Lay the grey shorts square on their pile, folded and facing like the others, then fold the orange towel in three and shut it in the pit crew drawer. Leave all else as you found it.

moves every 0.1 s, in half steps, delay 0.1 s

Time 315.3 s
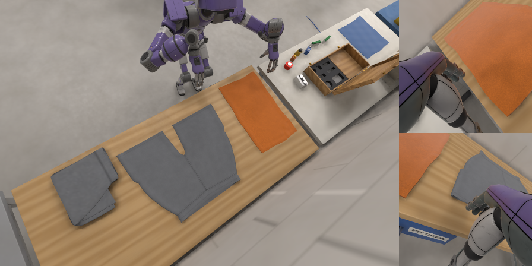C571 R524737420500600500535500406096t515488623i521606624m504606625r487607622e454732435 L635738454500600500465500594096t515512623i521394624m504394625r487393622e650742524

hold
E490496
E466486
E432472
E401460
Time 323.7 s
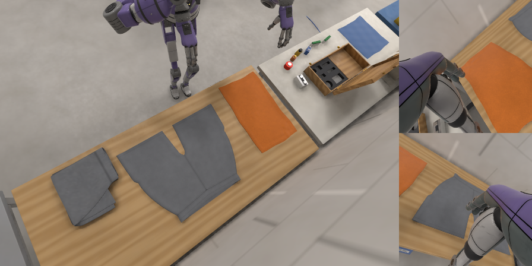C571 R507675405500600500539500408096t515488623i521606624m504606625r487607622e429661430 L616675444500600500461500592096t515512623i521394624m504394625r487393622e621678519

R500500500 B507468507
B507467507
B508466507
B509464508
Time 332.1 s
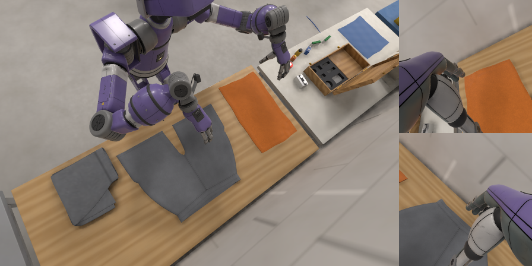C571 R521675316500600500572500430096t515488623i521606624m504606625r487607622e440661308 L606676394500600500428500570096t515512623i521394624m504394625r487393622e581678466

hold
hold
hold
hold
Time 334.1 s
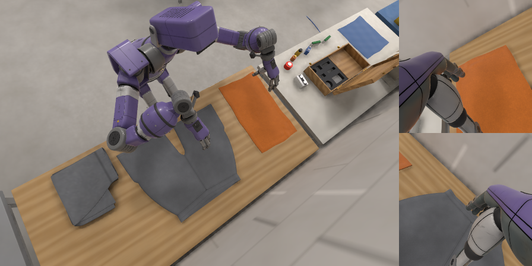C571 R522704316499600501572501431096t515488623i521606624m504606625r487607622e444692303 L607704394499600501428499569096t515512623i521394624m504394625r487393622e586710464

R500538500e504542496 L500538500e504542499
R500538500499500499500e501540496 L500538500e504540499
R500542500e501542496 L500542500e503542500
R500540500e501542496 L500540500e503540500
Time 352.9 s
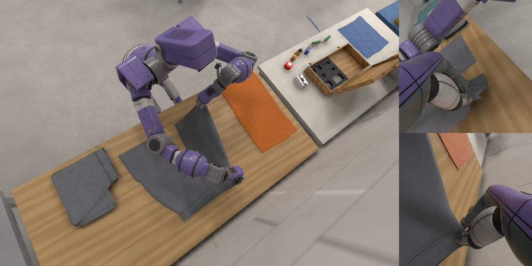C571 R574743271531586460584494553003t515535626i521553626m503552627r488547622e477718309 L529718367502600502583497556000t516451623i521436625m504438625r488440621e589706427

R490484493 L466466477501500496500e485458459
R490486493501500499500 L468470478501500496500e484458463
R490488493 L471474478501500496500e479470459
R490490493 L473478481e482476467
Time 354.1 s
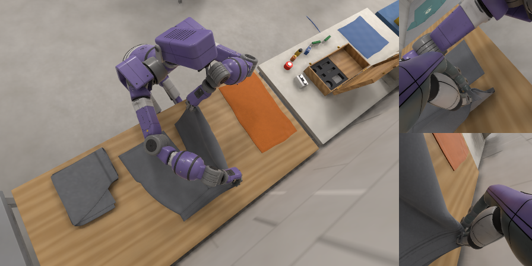C571 R570737268532586461584493554003t515535626i521553626m503552627r488547622e475715307 L517707358507600505582492556000t516451623i521436625m504438625r488440621e582693411

hold
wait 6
B500499500
B499497501
B498494501
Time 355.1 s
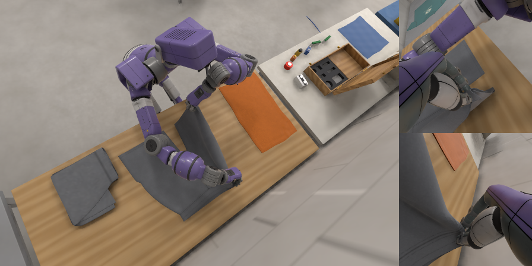C571 R570737268532586461584493554003t515535626i521553626m503552627r488547622e475715307 L517707358507600505582492556000t516451623i521436625m504438625r488440621e582693410

B497490502
B496486504
B495482505
B495478505
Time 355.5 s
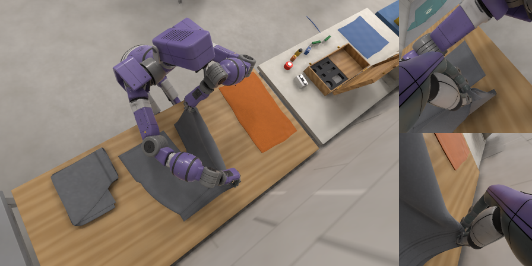C571 R568737267533586461584493554003t515535626i521553626m503552627r488547622e472715305 L514707357507600505582492557000t516451623i521436625m504438625r488440621e579693409

B494475506
B493472507
B492470508
B491468508
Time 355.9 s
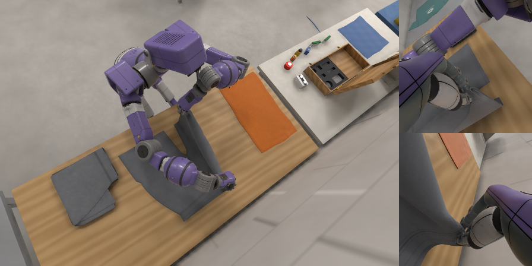C571 R561737263533586462583493556003t515535626i521553626m503552627r488547622e465715299 L506707352506600505581492558000t516451623i521436625m504438625r488440621e570693406

B491466509
B491464509
B491463509
B490462510
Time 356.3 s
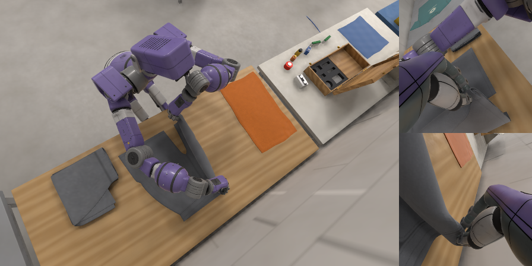C571 R553737258534586463581493558003t515535626i521553626m503552627r488547622e455715291 L495707345506600505579492560000t516451623i521436625m504438625r488440621e558693400

B490461510
B490462510
B490462509
B491463509
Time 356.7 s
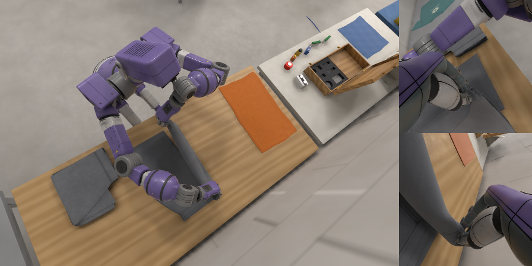C571 R542737250536586464579493561002t515535626i521553626m503552627r488547622e442715280 L481707335506600506577492563000t515451623i521436625m504438625r488440621e540693392

B491464509
B491467509
B492468508
B493471507
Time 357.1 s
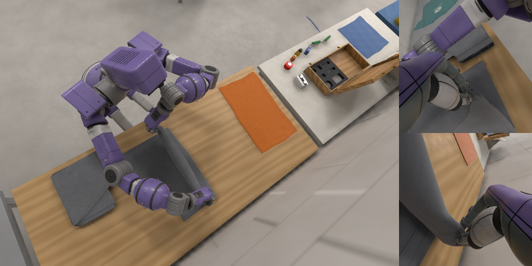C571 R534737245536586465578493563002t515535626i521553626m503552627r488547622e435715273 L472707328506600506576492565000t515451623i521436625m504438625r488440621e531693388

B493475506
B494478506
B495481505
B496484504
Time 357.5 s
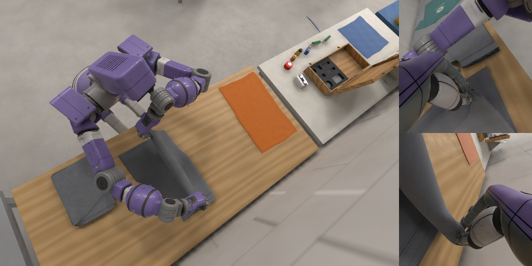C571 R528737240537586466576493564002t515535626i521554626m503552627r488547622e428715266 L463707322506600506574492566000t515451623i521436625m504438625r488440621e522693383

B497488503
B498492502
hold
hold
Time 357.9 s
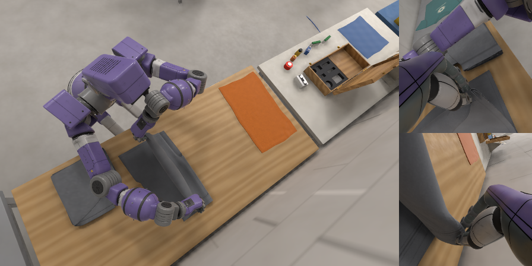C571 R525737237537586466576493565002t515535626i521554626m503552627r488547622e425715263 L460707319506600506574492567000t515451623i521436625m504438625r488440621e517693380

hold
hold
hold
hold
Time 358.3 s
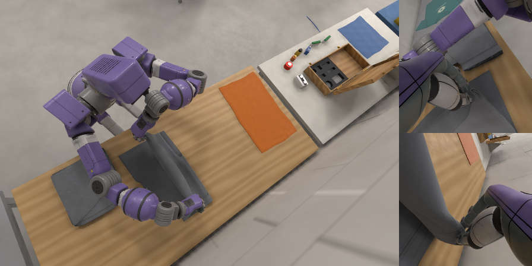C571 R525737238537586466576493565002t515535626i521554626m503552627r488547622e425715263 L460707319506600506574492567000t515451623i521436625m504438625r488440621e517693380

hold
hold
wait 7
R505494504500502500500 L510492507
R510490507 L522484516500502500500
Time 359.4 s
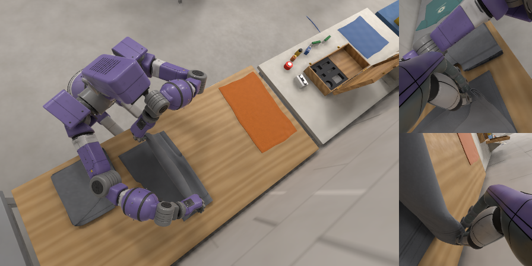C571 R525737238537586466576493564002t515535626i521554626m503552627r488547622e425715263 L460707320506600506574492567000t515451623i521436625m504438625r488440621e518693381

R514486512500504500500 L529478523
R517484513 L532478526500504500500
R521482515500504500500 L535478527
R522484516500506500500 L539480529502504499500
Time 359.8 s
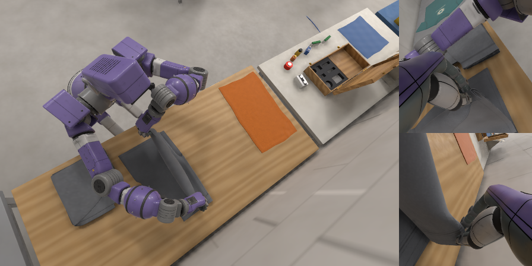C571 R528734240536586465577493563002t515535626i521554626m503552627r488547622e427713264 L466703324506600505575492565000t515451623i521436625m504438625r488440621e519693385

R522486516500506500500 L542482531
R521486515500506500500 L542486531500504500500
R520486517 L540488530
R519488516499504498500 L539490529
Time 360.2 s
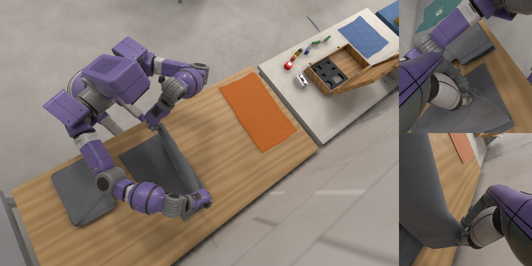C571 R533731243535587464580493559002t515535626i521553626m503552627r488547622e431711266 L475699331506600505577492563000t515451623i521436625m504438625r488440621e521693392

R517490513499504498500 L535492524502502499500
R515492511500504500500 L530494520502504499500
R510496507 L517496513
hold
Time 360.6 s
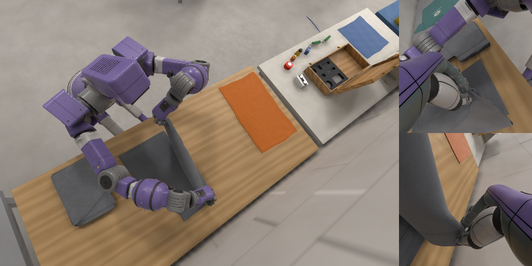C571 R536729246534586463582493557002t515535626i521553626m503552627r488547622e435709268 L482698336507600506578491562000t515451623i521436625m504438625r488440621e522694398

hold
hold
hold
hold
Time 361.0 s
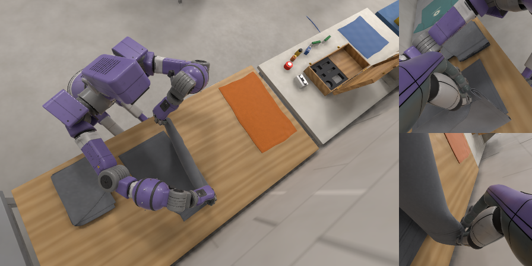C571 R536729246534586463582493557002t515535626i521553626m503552627r488547622e435709268 L482698336507600506578491562000t515451623i521436625m504438625r488440621e522694398

hold
hold
hold
hold
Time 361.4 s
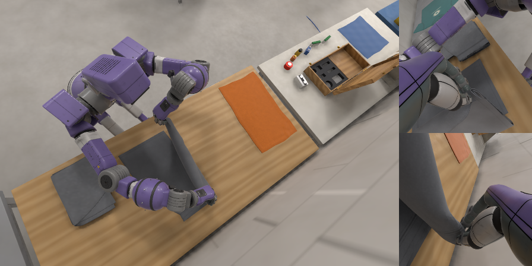C571 R536729246534586463582493557002t515535626i521553626m503552627r488547622e435709268 L482698336507600506578491562000t515451623i521436625m504438625r488440621e522694397

hold
hold
hold
hold
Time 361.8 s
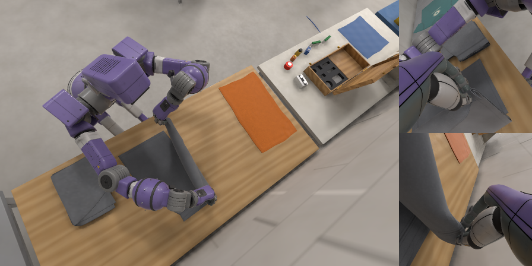C571 R536729246534586463582493557002t515535626i521553626m503552627r488547622e435709268 L482698336507600506578491562000t515451623i521436625m504438625r488440621e522694397

hold
hold
hold
hold
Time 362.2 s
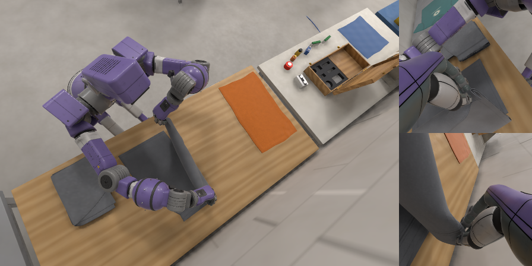C571 R536729246534586463582493557002t515535626i521553626m503552627r488547622e435709268 L482698336507600506578491562000t515451623i521436625m504438625r488440621e522694397

hold
hold
hold
hold
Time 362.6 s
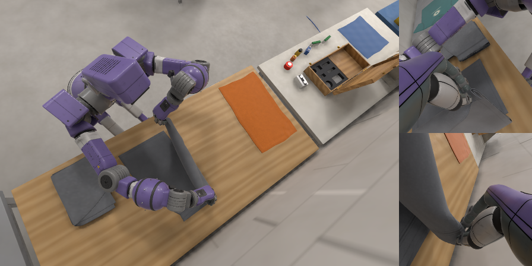C571 R536729246534586463582493557002t515535626i521553626m503552627r488547622e435709268 L482698336507600506578491562000t515451623i521436625m504438625r488440621e522694397

hold
hold
hold
hold
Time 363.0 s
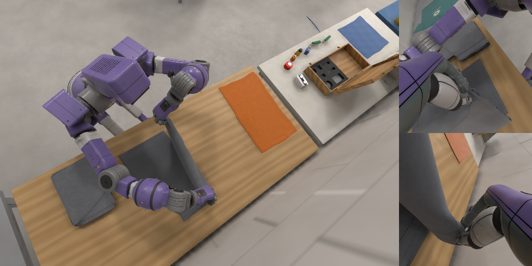C571 R536729246534586463582493557002t515535626i521553626m503552627r488547622e435709268 L482698336507600506578491562000t515451623i521436625m504438625r488440621e522694397

hold
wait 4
R495502496 L490508493e500498500
R491504492500498500500 L479514485502500499500
R488508491502498499500 L471518481502500496500
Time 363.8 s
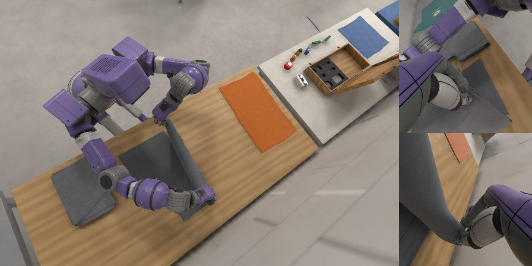C571 R536729246534586463582493557002t515535626i521553626m503552627r488547622e434710268 L481699335507600506578491562000t515451623i521436625m504438625r488440621e522694397

R488508491500498497500 L470518480
R487508489500498497500 L469518478500500497500
R487510489502496499500 L466520478502500496500
R487512489502496499500 L463520473504500495500
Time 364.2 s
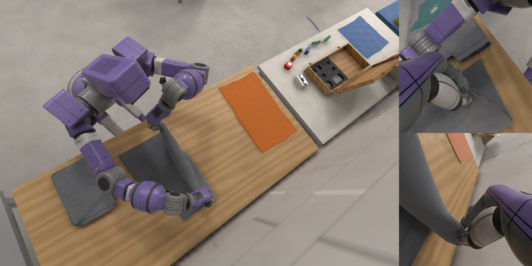C571 R533731244536586464580491559002t515535626i521553626m503552627r488547622e431712266 L474703330510599508578487562000t516451623i521436625m504438625r488440621e521694391

R486514488502496499500 L460520470504500495500
R486516488502496496500 L459522471504500495500
R487516489502496496500 L461524474504500495500
R488516491503496498500 L462530476505500496500
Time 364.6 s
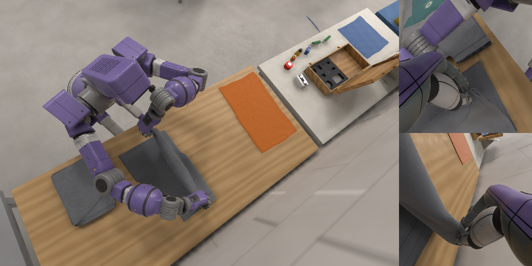C571 R530734241539586466578489561002t515535626i521554626m503552627r488547622e429714265 L466708325514599511577483561000t516451623i521436625m504438625r488440621e519693384

R488518491503496498500 L465538476503500498500
R487520489502496496500 L466544478502500496500
R487520492502496496500 L467548479502500496500e488508474
R487522492500496497500 L467550479502500496500
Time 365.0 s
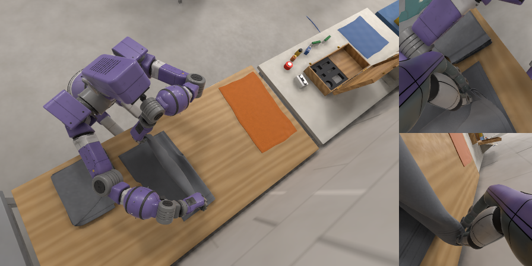C571 R528739239542585469576485563002t515535626i521554626m503552627r488547622e425718264 L458717319517598514577478560000t516451623i521436625m504438625r488440621e515695375

R488522491500496497500 L469552478502500496500
R490522490503496498500 L470552480502500496500
R490522490503496498500 L470550480502500496500
R490522493502496499500 L469548481503500498500
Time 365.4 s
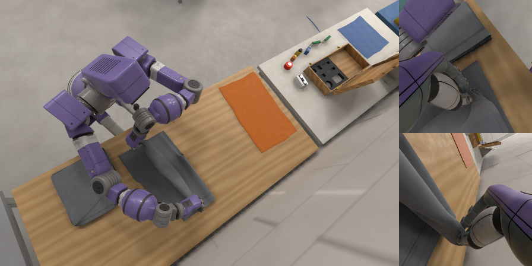C571 R526743238544585472574483565002t515535626i521554626m503552627r488547622e424720263 L452727315520597516576475560000t516451623i521436625m504438625r488440621e513698370

R490520493502496499500 L469548481503500498500
R490520493503496498500 L470548480502500496500
R490522493502496496500 L472546479502502496500
R490520493 L471542481502502496500
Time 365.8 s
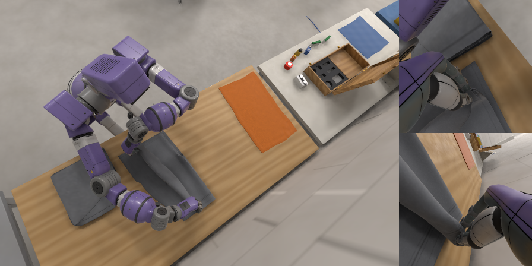C571 R523748236547585474572481567002t515535626i521554626m503552627r488547622e422723263 L446738311522596518575471559000t516451623i521436625m504438625r488440621e509702363

R491518494502496499500 L473542483
R492518496502496499500 L477540485500500497500
R494518495 L477538485502500496500e482508479
R492516493502498499500 L479534485e483492480
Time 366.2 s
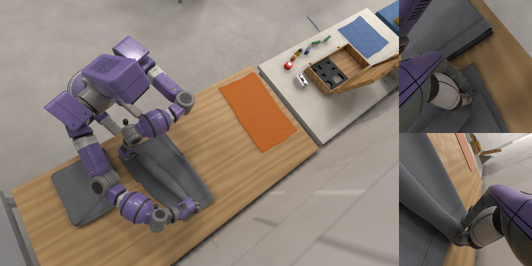C571 R522752235548584476570479569002t515535626i521554626m503552627r488547622e421725264 L440747307525595519575469558000t516451623i521436625m504438625r488440621e504706357

R494516495502496499500 L481532487502502499500e485484483
R496514498 L482532489502502499500e487492485
R496512498502498499500 L486526491
R496508498 L491516494502500499500
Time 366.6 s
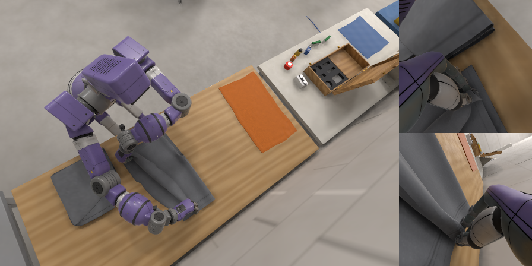C571 R520755234550584478568478570002t515535626i521554626m503552627r488547622e421727264 L436754304527594521575466557000t516451623i521436625m504438625r488440621e500704353

hold
hold
hold
hold
Rt501519494i499489496m501493496r500502500 L497500502498500501500t503478488i499513496m500508497
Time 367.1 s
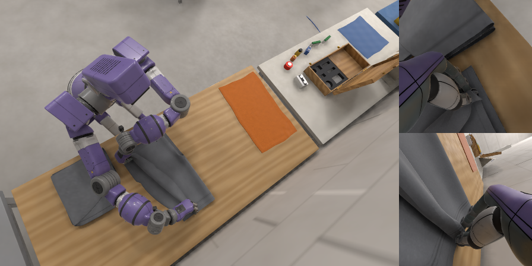C571 R520756234550584479568478570002t515535626i521554626m503552627r488547622e420727264 L436755304527594521575466557000t516451623i521436625m504438625r488440621e499705352

R499500498t500508497i500499499m501502498r499510501 L495500504495500504500t501495496i499506498m500503499r499496501
R495500496497502502500t500495498i500509499m500514500r500514500 L494502502493500508500t500515501i500499500m500497500r500493501
R491498494494504505500t500491499i500508498m500513499r500515500e486492491 L490502500491500514500t500522502i500497501m500495501r500493500
R486498491493508508500t500489499i500513498m500513498r501509499 L482504493487500517500t499523502i500495501m500494501r500495500
